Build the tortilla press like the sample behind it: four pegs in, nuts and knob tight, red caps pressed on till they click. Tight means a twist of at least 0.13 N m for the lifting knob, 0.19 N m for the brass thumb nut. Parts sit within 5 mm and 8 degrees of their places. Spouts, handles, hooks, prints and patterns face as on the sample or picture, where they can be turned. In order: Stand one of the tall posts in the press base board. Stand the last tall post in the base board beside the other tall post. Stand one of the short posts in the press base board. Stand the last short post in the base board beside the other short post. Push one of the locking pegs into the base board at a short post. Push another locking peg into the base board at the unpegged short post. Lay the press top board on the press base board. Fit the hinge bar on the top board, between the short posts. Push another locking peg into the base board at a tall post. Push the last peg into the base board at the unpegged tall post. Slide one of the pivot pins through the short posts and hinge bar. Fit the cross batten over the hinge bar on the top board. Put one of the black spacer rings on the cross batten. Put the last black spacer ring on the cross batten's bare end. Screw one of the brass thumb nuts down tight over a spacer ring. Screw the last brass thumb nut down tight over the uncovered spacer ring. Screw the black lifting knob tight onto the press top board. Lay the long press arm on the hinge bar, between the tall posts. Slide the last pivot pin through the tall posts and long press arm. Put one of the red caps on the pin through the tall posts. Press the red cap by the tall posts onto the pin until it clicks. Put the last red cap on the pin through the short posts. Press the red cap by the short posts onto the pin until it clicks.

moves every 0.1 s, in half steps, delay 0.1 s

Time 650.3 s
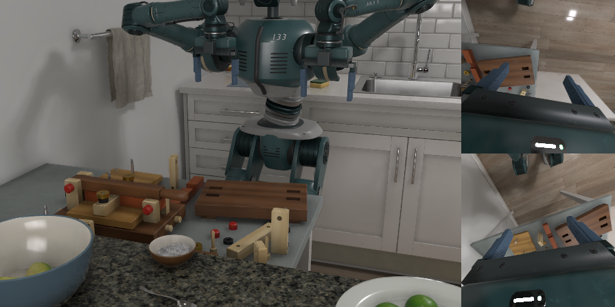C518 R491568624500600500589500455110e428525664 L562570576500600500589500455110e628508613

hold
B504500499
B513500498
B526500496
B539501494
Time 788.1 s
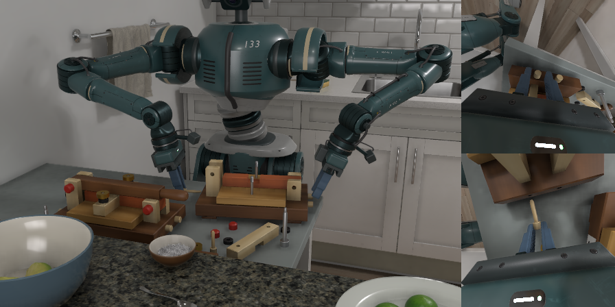C518 R468632566525597496486500401014e392559606 L554628554461592505486500401028e635551590

R507500499 L490516500
R507500499 L490510500
R510500500 L493504501
R512500499
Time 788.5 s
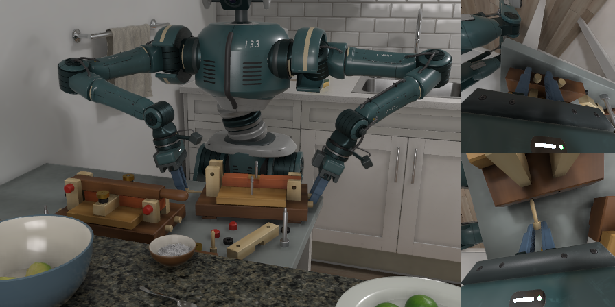C518 R470632566525597496486500401014e393560605 L553632554461592506486500401028e634554587

R512500499
R512500499
R512500499
R509500498
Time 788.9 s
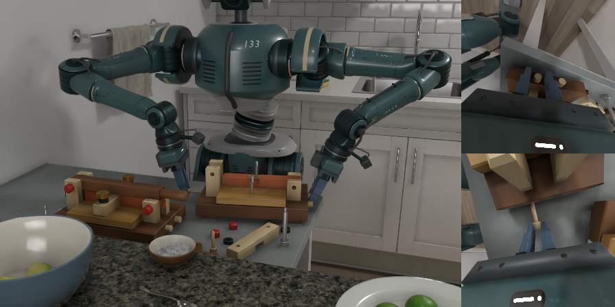C518 R472632565525597496486500401014e394560604 L552632554462592506486500401028e633554587

hold
hold
R513500497 L497500500
R520500497
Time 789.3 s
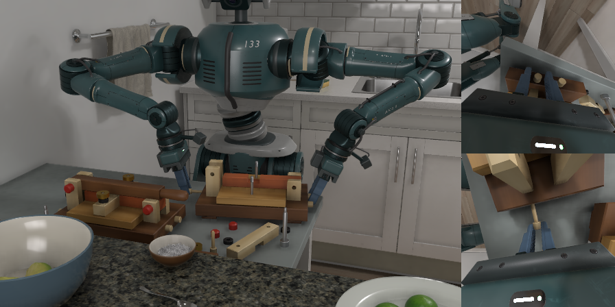C518 R472632565525597496486500401014e395560603 L552632554462592506486500401028e634554587

R525500496
R526500497500500497500
R526500497
R526500497
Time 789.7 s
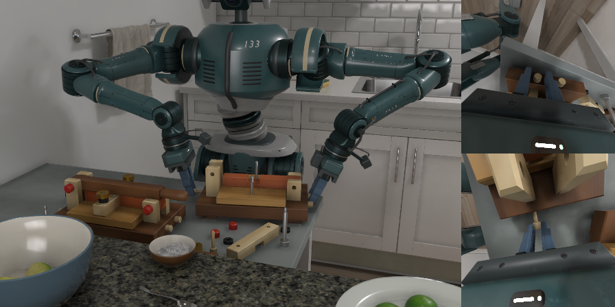C518 R476632565525597497486500401014e397560601 L552632554462592506486500401028e633554587

R526500497
R525500496 L496500501500500503500
R522500498
R519500498499498496500 L491502502500500503500
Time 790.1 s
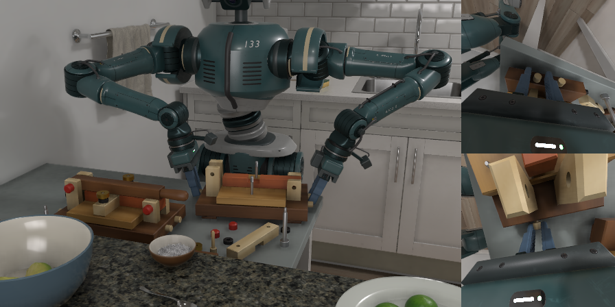C518 R479631564525597497486500401014e399561598 L552632554461592505486500401028e634554587

R516500498 L488502501500500503500
R516500498 L487502503501500504500
hold
R516500498498500494500
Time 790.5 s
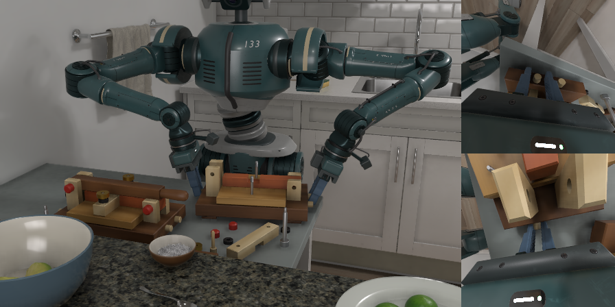C518 R480631564525597497486501401014e400561598 L552632554461592505486500401028e633554587

L485498504
hold
L487498503
R512500499499500496500 L488500501
R507500499500500497500 L493500501500500503500
R504500499 L496500501500500500500
R502500499500500500500 L498500501
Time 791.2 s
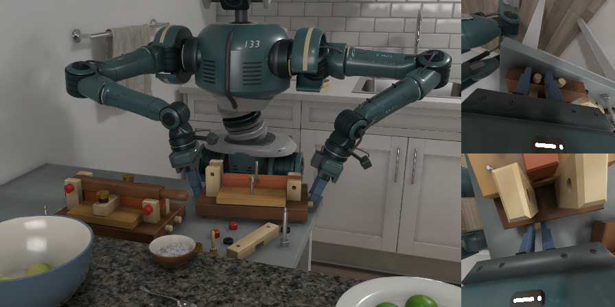C518 R480631564525597497486500401014e400561598 L552632554461592505486500401028e634554587

R500500500
hold
hold
R500500500500500500516
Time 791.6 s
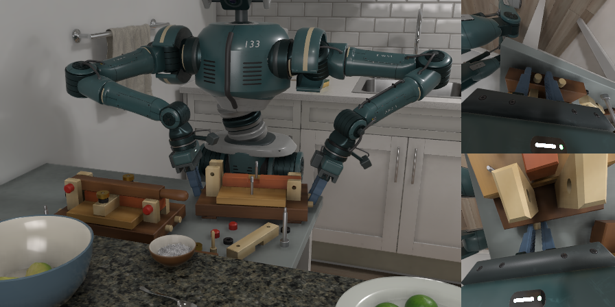C518 R480631564525597497486500401014e400561598 L552632554462592505486500401028e634554587

hold
hold
hold
hold
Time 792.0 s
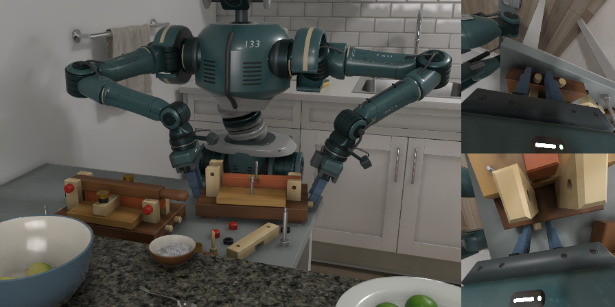C518 R480631564525597497486500401030e400561598 L552632554462592505486500401028e634554587

hold
R497494500 L504478499
R494486499 L510452497
R493480501 L518424496500500497500
R491476502 L516408495
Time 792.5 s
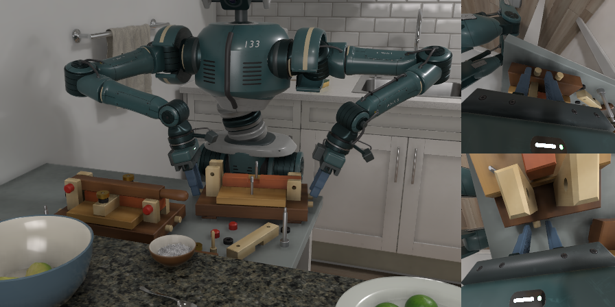C518 R479630564525597497486500401030e400560598 L554625554462592505486500401028e634552589

R491472502 L500404484501502494500
R493470501 L478412472498502491500
R494468499 L449438451499502488500
R496468501 L430468433497502487500e440572382
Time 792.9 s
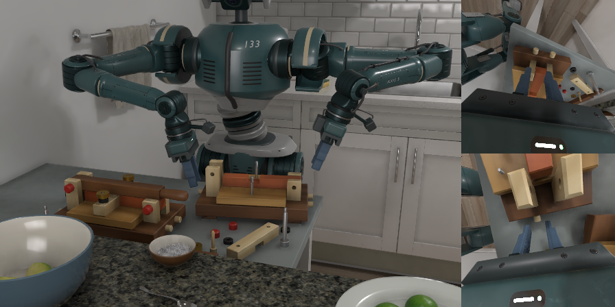C518 R478623565525597497486500401030e398556600 L550605548468594505485500401028e632554584

R497470500 L418490422497502487500
R497470500 L415496422496502485500
R498468501e498478501 L415500425496502485500
R500468500 L416502423496502485500
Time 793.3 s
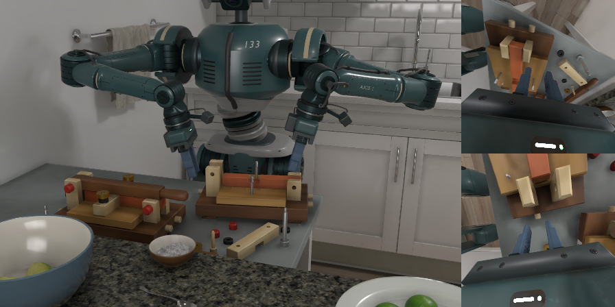C518 R477617565525597497486500401030e397554600 L535603534476597504483500401028e618564565

R500468500 L418502422497502487500
R500470500 L416504423497502487500
R502468499 L416502423497502487500
R502468499 L416502423496502485500
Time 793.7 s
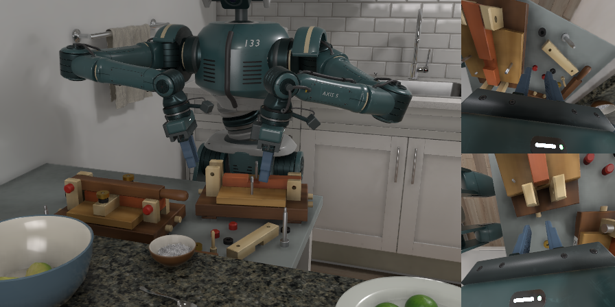C518 R477610565525597497486500401030e397550601 L517603518486599503482500402028e595567548

R503468500 L418504422496502485500
R503470500 L418504422496502488500
R503470500 L422506424495502491500
R503472500 L426510429497502492500
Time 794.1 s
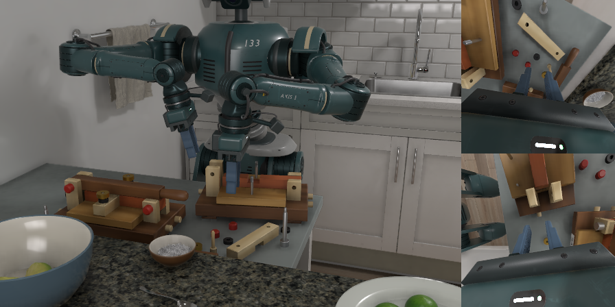C518 R478603565525597497486500401030e397546601 L498604500497600501480501402028e562562540

R503474500 L452532452498502494500
R503478500 L481558479
R504484499 L501562494
R503490498 L503542498
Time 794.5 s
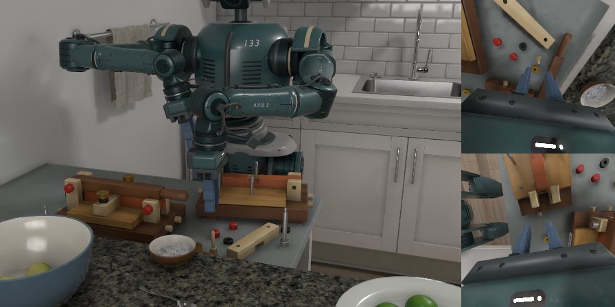C518 R478598565525597497486500401030e397544601 L491612495500600501479501402028e550562541

R500494500 L502522499
hold
L500504500
hold
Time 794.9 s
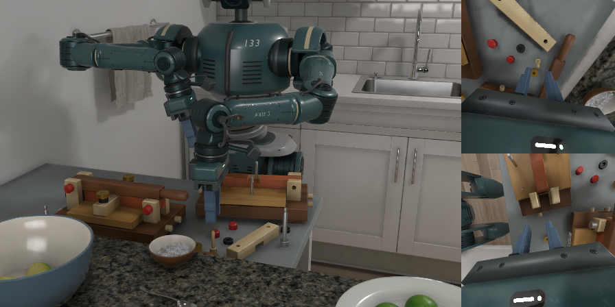C518 R478597565525597497486501401030e397544600 L491616494499600500479500402028e550565541

hold
hold
L500510500
L500522500
L500534500
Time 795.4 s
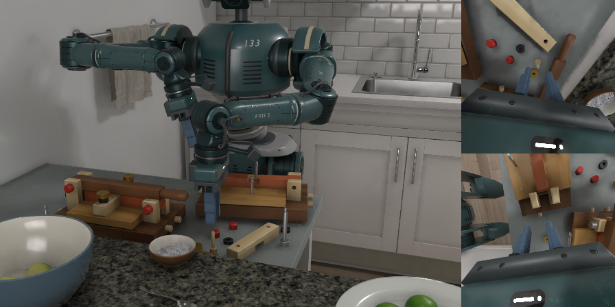C518 R478597565525597497486501401030e397544600 L491618494499600501480500402028e550566541

L500536500497500500500
L500532500
L500524500
L500516500
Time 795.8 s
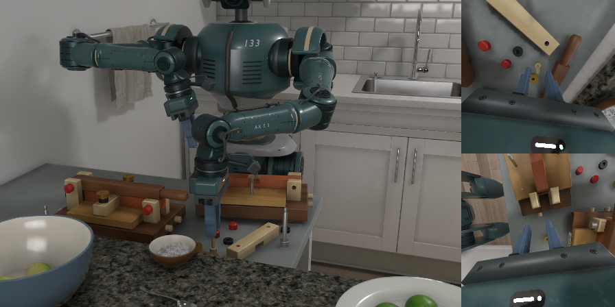C518 R478597565525597497486501401030e397544600 L491624494500600499480499402028e550569542

L500510500
L500506500
L500504500
hold
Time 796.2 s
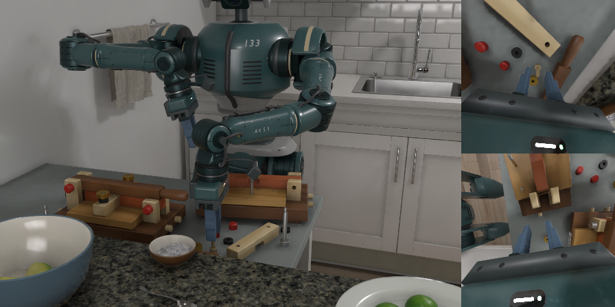C518 R478597565525597497486501401030e397544600 L491626494500600499480499402028e550570542

L500500500500500500472
hold
hold
hold
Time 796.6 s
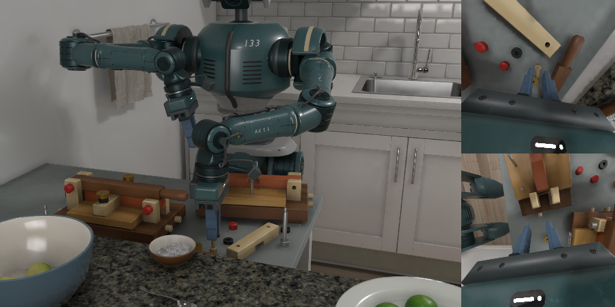C518 R478597565525597497486501401030e397544600 L491626494500600499480499402014e550570542

hold
hold
hold
hold
L500478500e505482493
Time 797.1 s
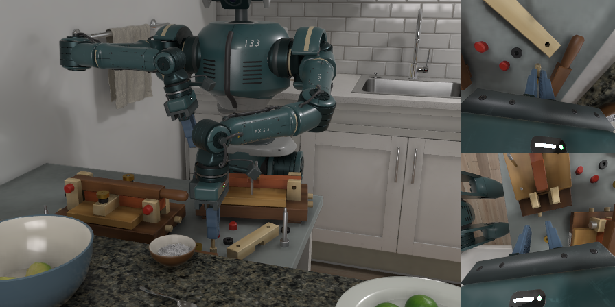C518 R478597565525597497486501401030e397544600 L491626494500600499480499402007e550570542

Re503492500 L500452500
L500424500
L500408500
L500396500
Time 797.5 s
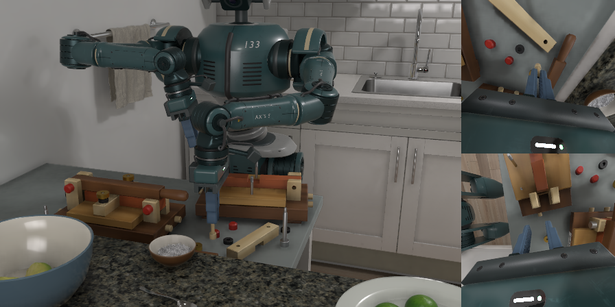C518 R478597565525597497486501401030e397543601 L491615494500600499480499402007e551566541

L500394500
L500404500
L500422500
L500448500
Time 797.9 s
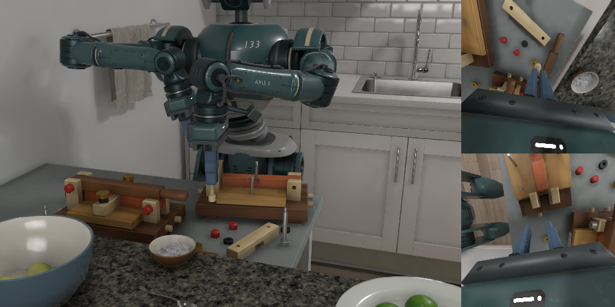C518 R478597565525597497486501401030e397543601 L491594494500600499480499402007e550556540

L500468500
L500484500
L500494500
hold
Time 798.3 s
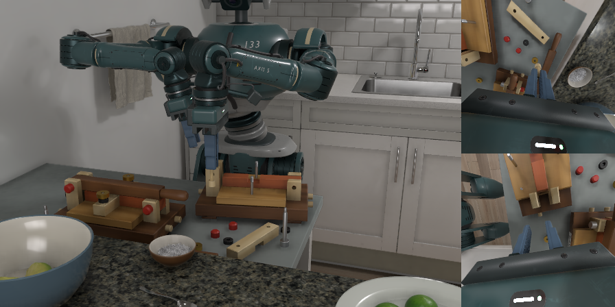C518 R478597565525597497486501401030e397543601 L492588494500600499480499402007e549551540

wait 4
L500502500
hold
hold
hold
B500500503
B499500513
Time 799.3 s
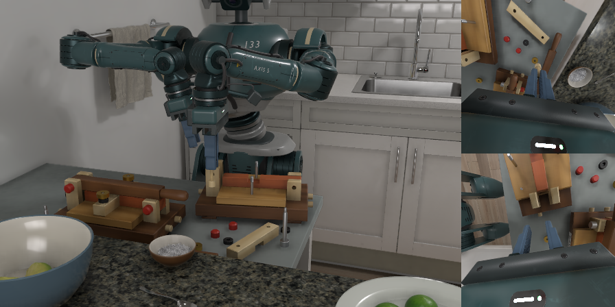C518 R478597565525597497486501401030e397543601 L492588494500600499479499402007e549551540

B497501526
B496502540
B494502552
B493502562
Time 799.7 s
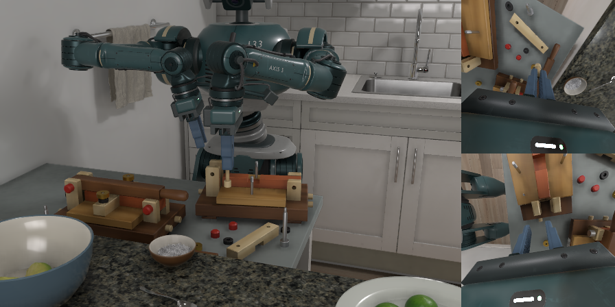C518 R485597563525597499493501400030e401543594 L502588494500600499486499401007e557551544

B493502569
B493502575
B492502577
B491502577
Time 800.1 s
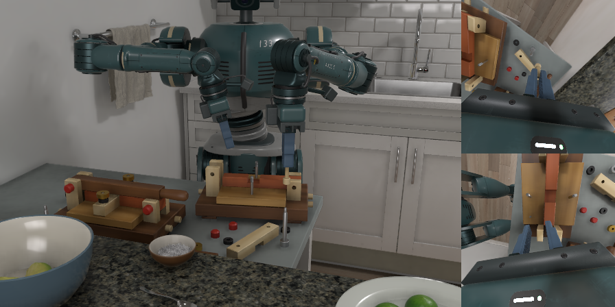C518 R503597562525597504513501401030e416543576 L534588498500600499506499400007e578551557

B492502574
B493502569
B494502560
L500500500 B495502550
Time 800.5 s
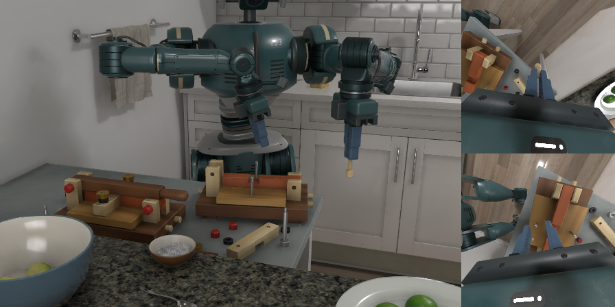C518 R524597566523597509534501406030e435543559 L568588510500600499528499404007e598551577

B496501538
B497501525
R499500498 B499500511
hold
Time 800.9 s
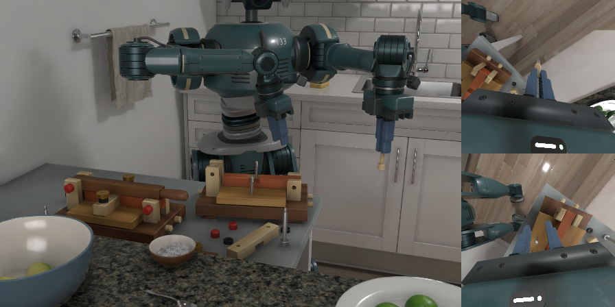C518 R534597569522597512545501411030e447543553 L585588519500600499539499408007e607552589

hold
hold
hold
R513494494501502494500 L503498508498496507500
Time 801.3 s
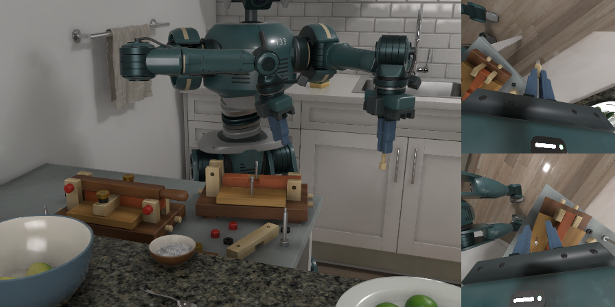C518 R534597569522597512545501411030e448543552 L585588519500600499539499408007e607551589

R527488486503504488500 L507496515496494514500
R544482478506506482500 L511494524495490522500
R553478473508506478500 L511494530494488528500
R558474470509508475500 L513492533495486532500
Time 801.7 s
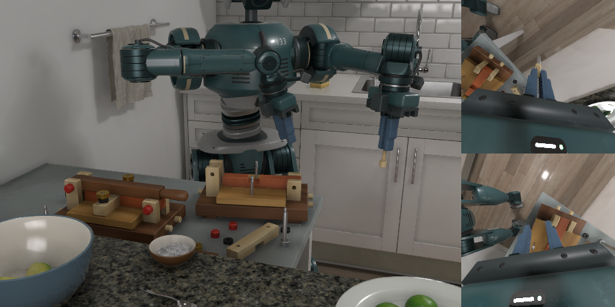C518 R540595566530594513543499410030e448544552 L587587522491600496543500410007e613554593

R561472467509508473500 L514490534496486534500
R564472468510508471500 L516488536496484534500
R564472468510508471500 L516488536496486534500
R564470468510508471500 L516488536497486535500
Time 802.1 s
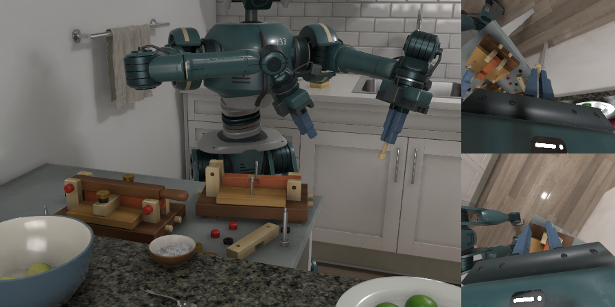C518 R552589560548586518538498407030e451548551 L590585529469595490551508415007e625561602

R564470468510508471500 L514488534499486534500
R562472469509508473500 L514486534499486534500
R562474469509506473500 L516486536500488536500
R568474470510506471500 L517486538500488536500
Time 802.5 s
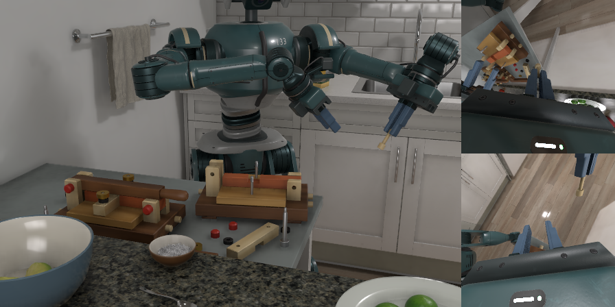C518 R566583553565573521532498405030e456553551 L593582536448584484557520420007e633567612

R569478471510506474500 L517486538502490534500
R567486478508506481500 L517484538501492530500e527514553
R560494483506504488500 L519486536500494523500
R544504491 L518490532500496513500
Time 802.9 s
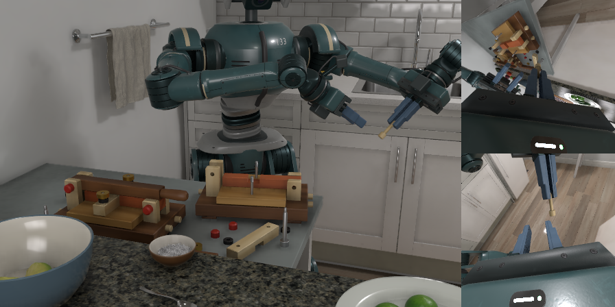C518 R580579547578559523528499404030e464559550 L597579544430569480556534424007e639572624

R526506497 L513494523
R511506501 L507496512
L502498506
L501500502
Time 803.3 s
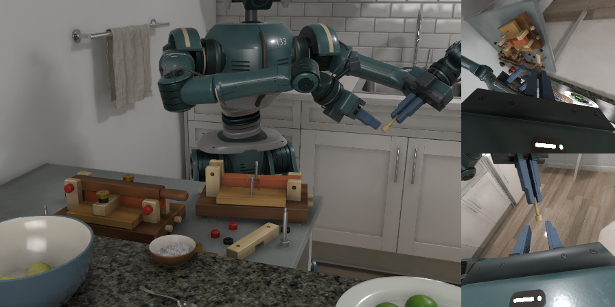C518 R586579546579557523528500404030e470560551 L600577550427565478555537425007e642573630

R500500500
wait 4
L499500498
hold
hold
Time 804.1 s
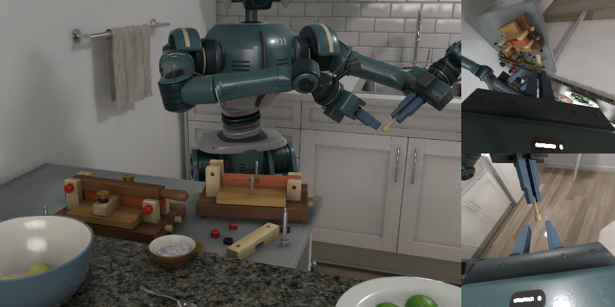C518 R587579546579557523528500404030e470560551 L600577550427565479555537425007e642573630

hold
R507504502
R512510503
R518514504
R521516504
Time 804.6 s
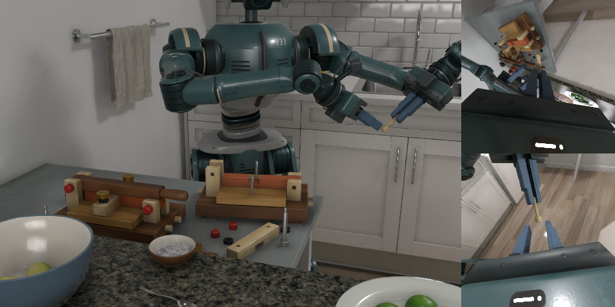C518 R588580547579557523528500404030e472561551 L600577550427565479555537425007e642573630

R522516505
R521514507
R517510505
R511508504
